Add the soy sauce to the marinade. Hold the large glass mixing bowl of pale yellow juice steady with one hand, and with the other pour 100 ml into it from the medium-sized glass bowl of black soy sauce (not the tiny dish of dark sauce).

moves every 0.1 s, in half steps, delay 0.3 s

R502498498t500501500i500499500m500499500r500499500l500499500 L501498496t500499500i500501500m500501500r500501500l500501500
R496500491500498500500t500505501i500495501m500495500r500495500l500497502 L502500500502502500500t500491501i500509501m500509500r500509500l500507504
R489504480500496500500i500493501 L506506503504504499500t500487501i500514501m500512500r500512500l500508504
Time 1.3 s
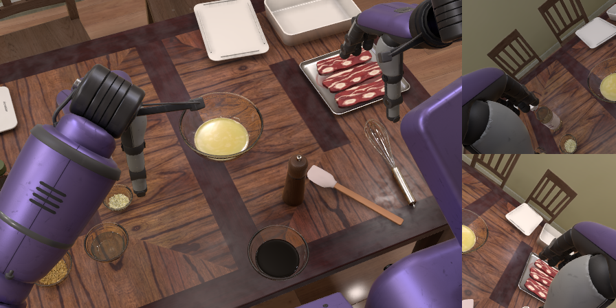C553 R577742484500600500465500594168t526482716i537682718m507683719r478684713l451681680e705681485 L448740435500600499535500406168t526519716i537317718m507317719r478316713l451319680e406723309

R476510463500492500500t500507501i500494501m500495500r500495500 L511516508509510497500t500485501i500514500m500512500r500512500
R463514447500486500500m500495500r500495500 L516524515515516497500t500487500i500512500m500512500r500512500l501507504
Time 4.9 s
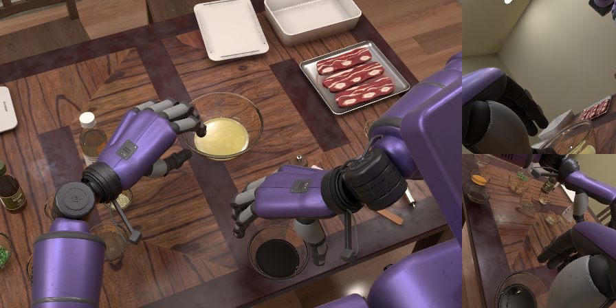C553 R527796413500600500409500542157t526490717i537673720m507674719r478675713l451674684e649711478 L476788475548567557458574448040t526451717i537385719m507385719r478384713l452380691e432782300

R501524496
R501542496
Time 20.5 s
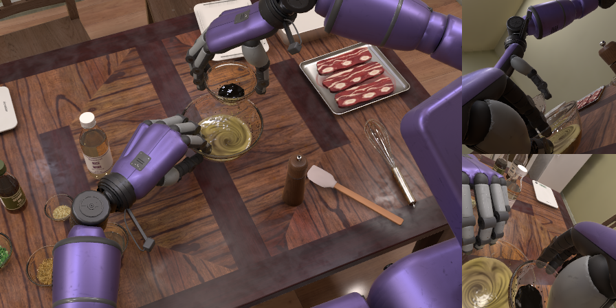C553 R501786522500600500401500516126t525506718i537658719m507660719r478655713l454651692e646725475 L481805480547567557457574448002t526434718i537404720m508408719r478396713l452408691e439790305

hold
hold
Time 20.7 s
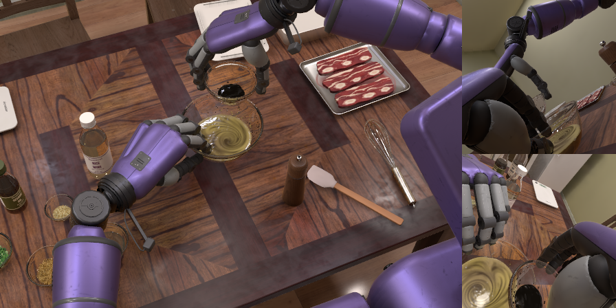C553 R501786522500600500401500516126t525506718i537658719m507660719r478655713l454651692e646725475 L480805480547567557457574448002t526434718i537404720m508408719r478396713l452408691e439790305

hold
hold
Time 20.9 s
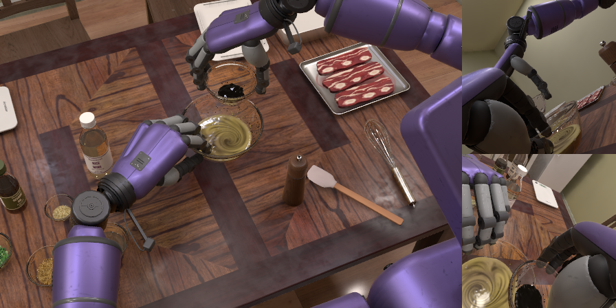C553 R501786522500600500401500516126t525506718i537658719m507660719r478655713l454651692e646725475 L480805480547567557457574448002t526434718i537404720m508408719r478396713l452408691e439790305

hold
hold
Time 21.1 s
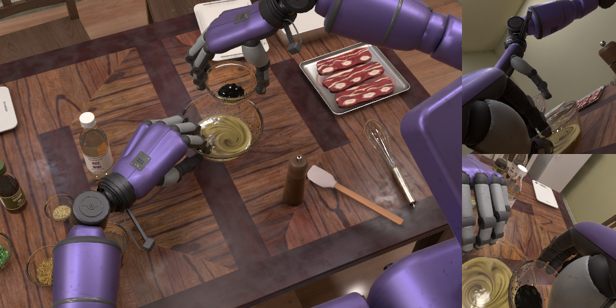C553 R501786522500600500401500516126t525506718i537658719m507660719r478655713l454651692e646725475 L480805480547567557457574448002t526434718i537404720m508408719r478396713l452408691e439790305

hold
hold
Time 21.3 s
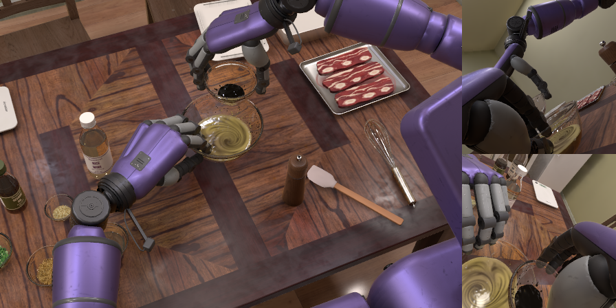C553 R501786522500600500401500516126t525506718i537658719m507660719r478655713l454651692e646725475 L480805480547567557457574448002t526434718i537404720m508408719r478396713l452408691e439790305

hold
Rt502517501m500493499
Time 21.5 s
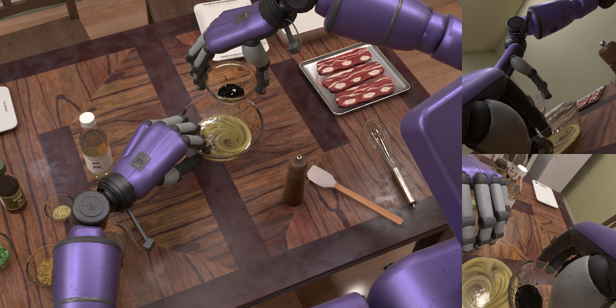C553 R501786522500600500401500516126t525506718i537658719m507660719r478655713l454651692e646725475 L480805480547567557457574448002t526434718i537404720m508408719r478396713l452408691e439790305

hold
hold
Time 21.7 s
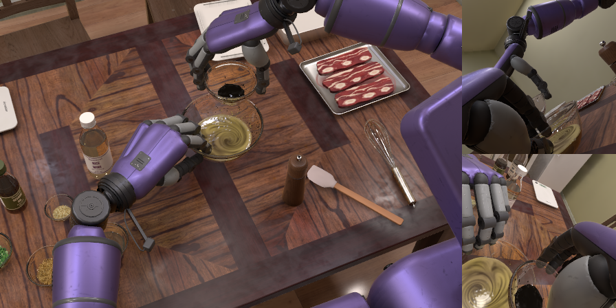C553 R501786522500600500401500516126t525506718i537658719m507660719r478655713l454651692e646725475 L480805480547567557457574448002t526434718i537404720m508408719r478396713l452408691e439790305

hold
hold
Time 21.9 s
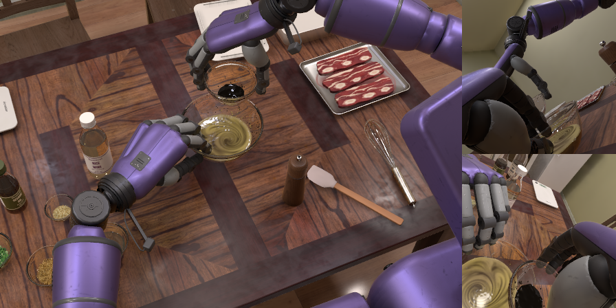C553 R501786522500600500401500516126t526506718i537658719m507659719r478655713l454651692e646725475 L480805480547567557457574448002t526434718i537404720m508408719r478396713l452408691e439790305

hold
hold
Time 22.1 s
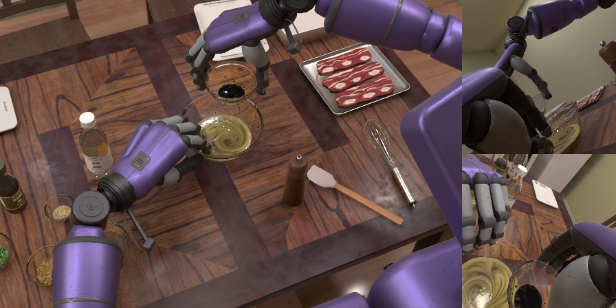C553 R501786522500600500401500516126t527506718i537658719m507659719r478655713l454651692e646725475 L480805480547567557457574448002t526434718i537404720m508408719r478396713l452408691e439790305

hold
hold
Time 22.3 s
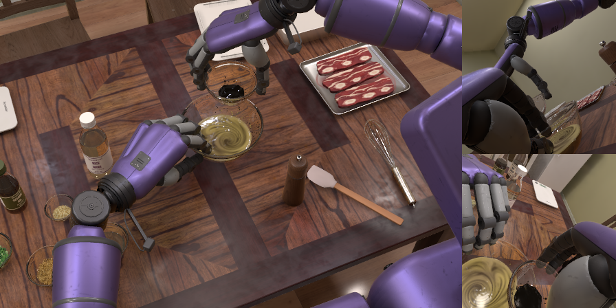C553 R501786522500600500401500516126t527506718i537658719m507659719r478655713l454651692e646725475 L480805480547567557457574448002t526434718i537404720m508408719r478396713l452408691e439790305

Lm500504498r500503499
hold
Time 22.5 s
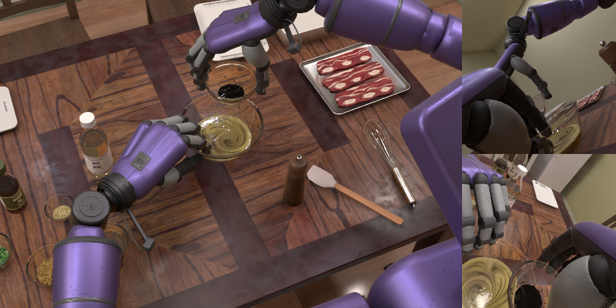C553 R501786522500600500401500516126t527506718i537658719m507659719r478655713l454651692e646725475 L480805480547567557457574448002t526434718i537404720m508408719r478396713l452408691e439790305

hold
hold
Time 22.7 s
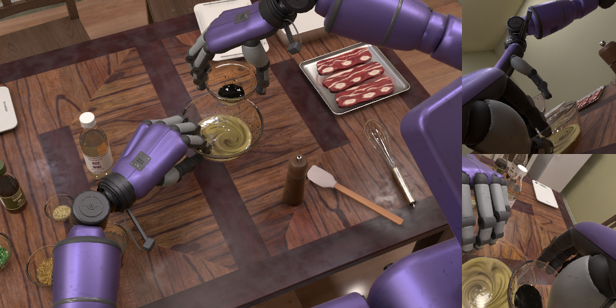C553 R501786522500600500401500516126t527506718i537658719m507659719r478655713l454651692e646725475 L480805480547567557457574448002t526434718i537404720m508408719r478396713l452408691e439790305

hold
hold
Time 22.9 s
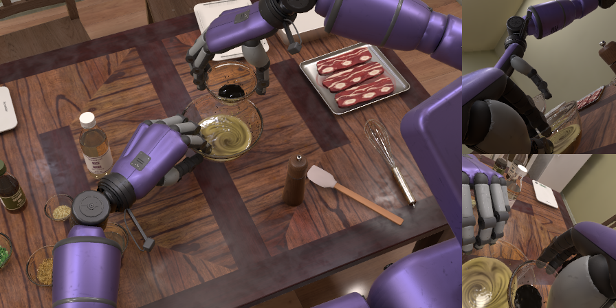C553 R501786522500600500401500516126t527506718i537658719m507659719r478655713l454651692e646725475 L481805480547567557457574448002t526434718i537404720m507409719r478396713l452408691e439790305

hold
hold
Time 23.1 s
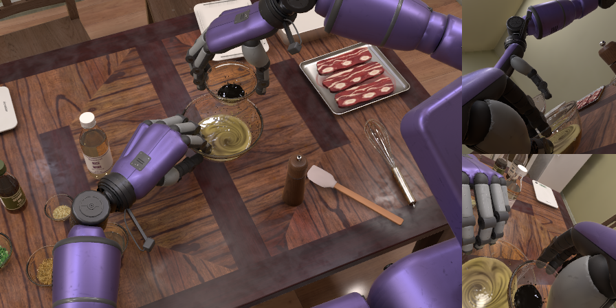C553 R501786522500600500401500516126t527506718i537658719m507659719r478655713l454651692e646725475 L481805480547567557457574448002t526434718i537404720m507409719r478397713l452408691e439790305

hold
hold
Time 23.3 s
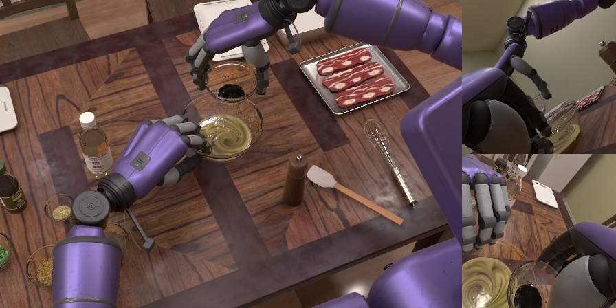C553 R501786522500600500401500516126t527506718i537658719m507659719r478655713l454651692e646725475 L481805480547567557457574448002t526434718i537404720m507409719r478397713l452408691e439790305

hold
hold
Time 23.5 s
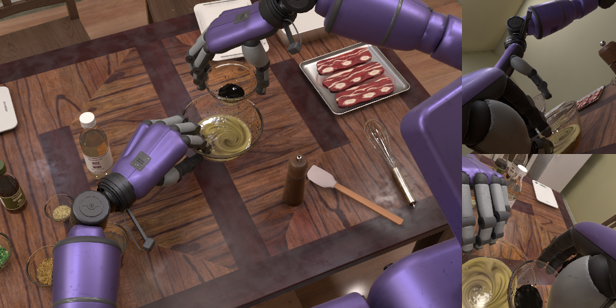C553 R501786522500600500401500516126t527506718i537658719m507659719r478655713l454651692e646725475 L481805480547567557457574448002t526434718i537404720m507409719r478397713l452408691e439790305

hold
hold
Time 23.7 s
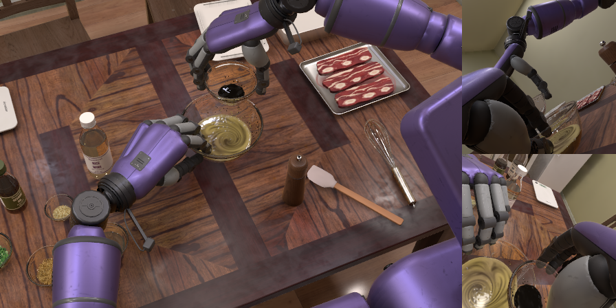C553 R501786522500600500401500516126t527506718i537658719m507659719r478655713l454651692e646725475 L480805480547567557457574448002t526434718i537404720m507409719r478397713l452408691e439790305

Rt500518501
hold
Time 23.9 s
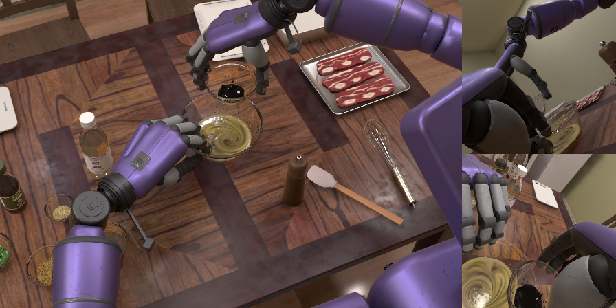C553 R501786522500600500401500516126t527506718i537658719m507659719r478655713l454651692e646725475 L480805480547567557457574448002t526434718i537404720m507409719r478397713l452408691e439790305

hold
hold
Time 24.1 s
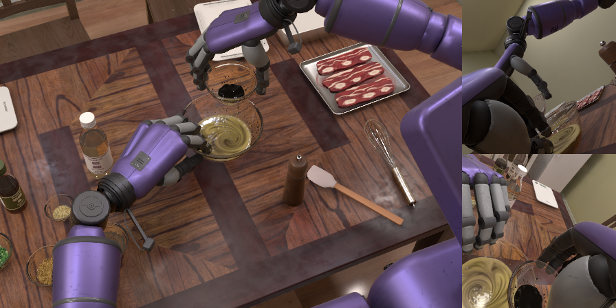C553 R501786522500600500401500516126t527506718i537658719m507659719r478655713l454651692e646725475 L480805480547567557457574448002t526434718i537404720m507409719r478397713l452408691e439790305

hold
hold
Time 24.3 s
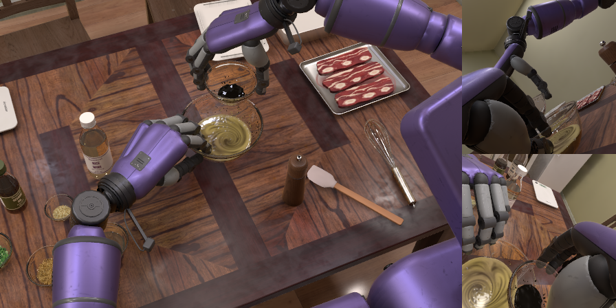C553 R501786522500600500401500516126t527506718i537658719m507659719r478655713l454651692e646725475 L480805480547567557457574448002t526434718i537404720m507409719r478397713l452408691e439790305

hold
hold
